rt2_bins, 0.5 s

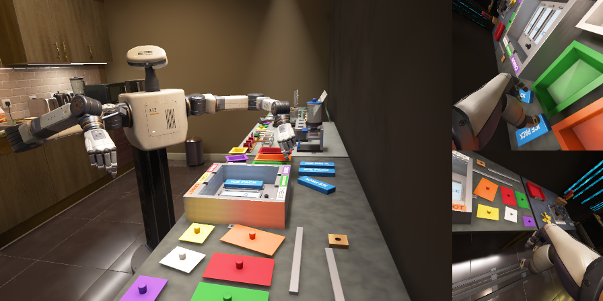R 521 -360 993, 0 0 -100, 100 0 0, 13, tips 15 27 124, 15 67 125, 6 44 74, -10 40 66, -21 39 59. L 561 388 885, 19 22 -96, -61 79 6, 43, tips 15 -7 124, 15 -86 126, 6 -43 74, -10 -40 66, -21 -39 60. Base. Camera 1424 -557 1282, -79 55 -27, 59 81 -6

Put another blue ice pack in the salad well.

0 128 128 128 128 128 128 220 128 128 128 128 128 128 128 128 128 128 128 128 128 128 128 137 221 107 114 132 128 142 128 128 128 128 128 128 128 128 128 128 128 128 128 128 128 128 128 128
